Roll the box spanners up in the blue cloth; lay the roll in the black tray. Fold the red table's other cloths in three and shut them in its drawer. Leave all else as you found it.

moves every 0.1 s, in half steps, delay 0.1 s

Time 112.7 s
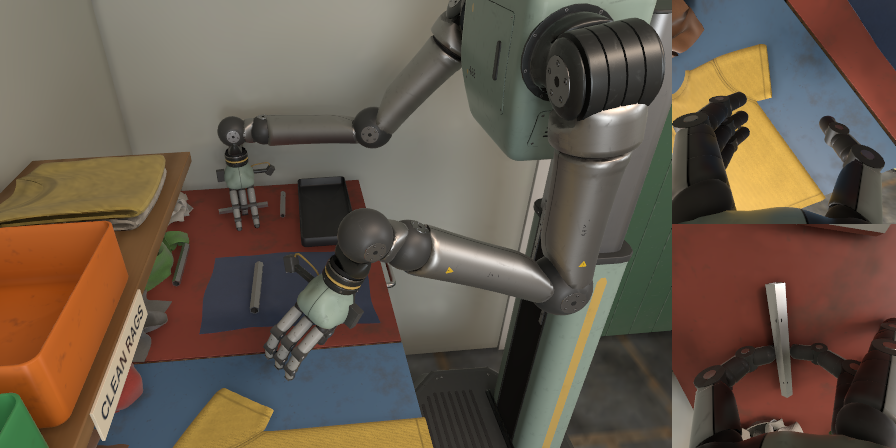C533 R434676544500600500528500404014t500482629i523602630m500514631r477602630e523612534 L487647389458591497558530576084t500552645i523450647m500450647r477450647e591631407

Rt500503498i500492506m500494497r500494505
Rt500504498i500492506m500493497r500494505
Rt500505498i500494505r500494505
Ri500494505r500494505
Ri500494505r500494505
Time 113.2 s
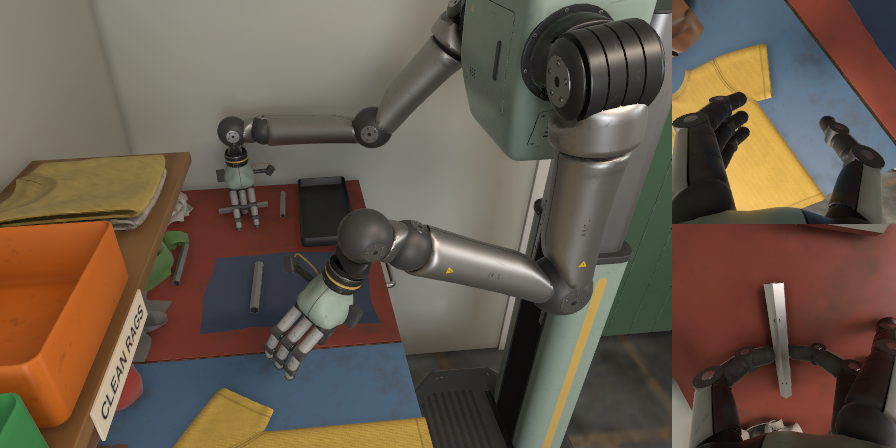C533 R434676544500600499528499404012t500482628i523599632m500512630r477599632e522612534 L487647389458591497558530576084t500552645i523450647m500450647r477450647e591631407

Rr500494505
Ri500493505r500494505
R502498499500500500500
R503494501i500493505r500492506
R501488502504500501500t500505498i500493505r500492506
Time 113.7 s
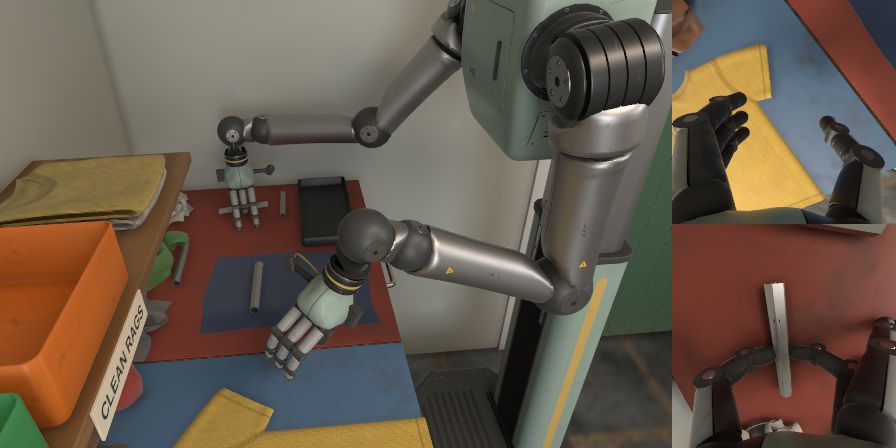C533 R434676544501600498527498404011t500483629i523596635m500512630r477596635e522612533 L487647389458591497558530576084t500552645i523450647m500450647r477450647e591631407

R501482502
R503480501i500493504m500494498
R504480499503500501500i500493504
R502478499
R502484499i500493503m500493497
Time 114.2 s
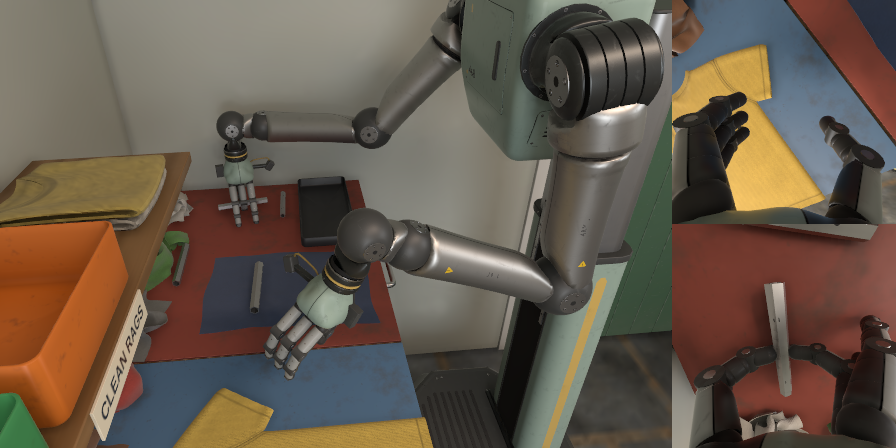C533 R434672544500600500527500404011t500483629i523587641m500512630r477589640e523612533 L487647389458591497558530576084t500552645i523450647m500450647r477450647e591631407

hold
R502496499i500495502
Ri500497502
hold
R506492492500502500500
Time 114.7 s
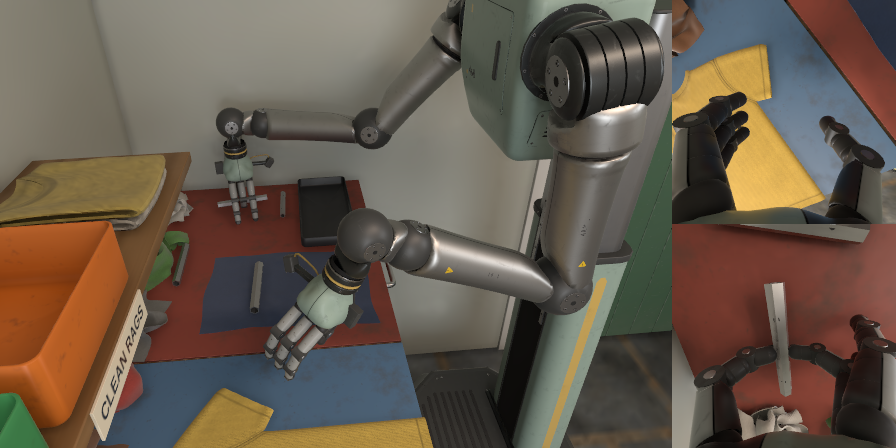C533 R434671544500600500527500404011t500483629i523579644m500512631r477589640e523612533 L487647389458591497558530576084t500552645i523450647m500450647r477450647e591631407

R509486482500506500500
R512482473500514500500
R514480466500518500500
R517482463501522502500
R518484460499524503500
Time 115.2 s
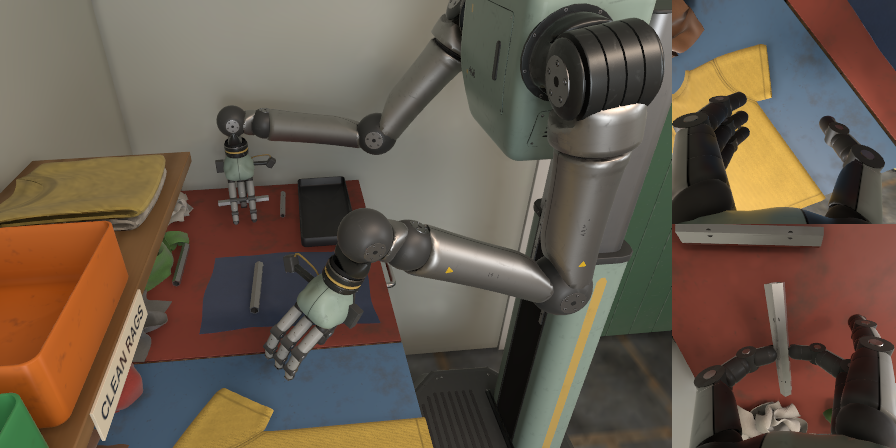C533 R437667537500600500514500401011t500483629i523578645m500512631r477588640e526615528 L487647389458591497558530576084t500552645i523450647m500450647r477450647e591631407

R520488460498526501500
R520492460498526501500
R518494460500526500500
R518496460500526500500
R518496458499526503500
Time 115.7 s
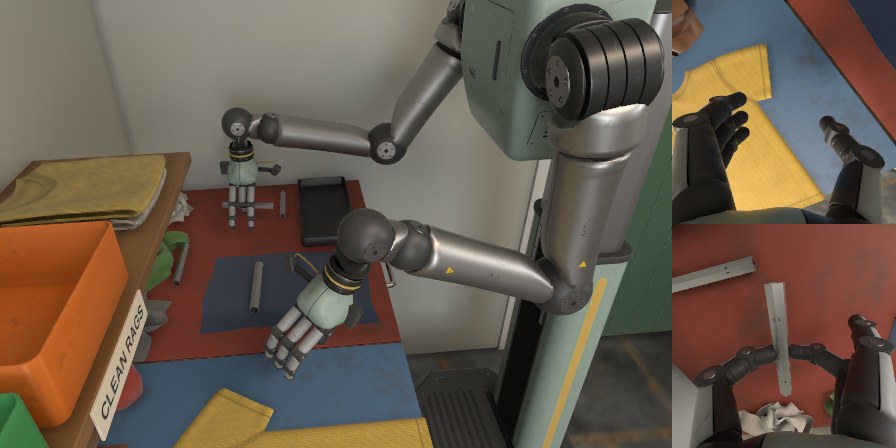C533 R441665527499600500492500400011t500483629i523578645m500512631r477588640e531618524 L487647389458591497558530576084t500552645i523450647m500450647r477450647e591631407

R518496460499526503500
R518496460499526503500
R518498460498526501500
R518498460498526501500
R518496460499526503500
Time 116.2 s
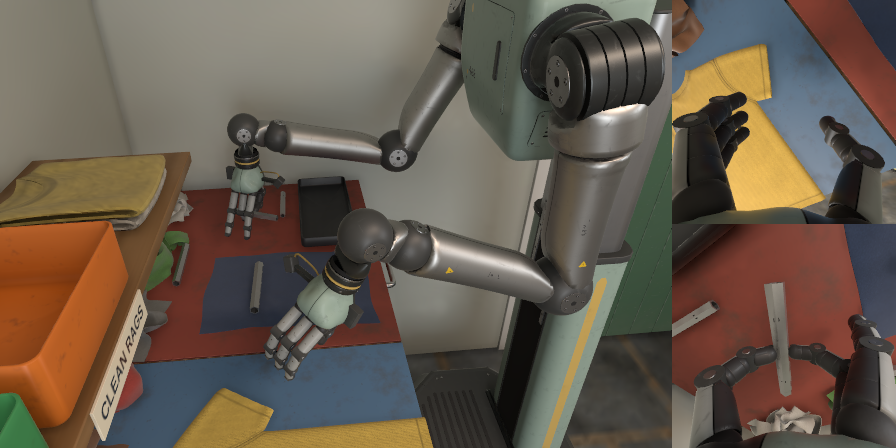C533 R446665516497600499467498405011t500483629i523578645m500512631r477588640e536621520 L487647389458591497558530576084t500552645i523450647m500450647r477450647e591631407

R520496460498526501500
R518496460498526501500
R519496462501526502500
R519496462501526502500
R518496460498526501500
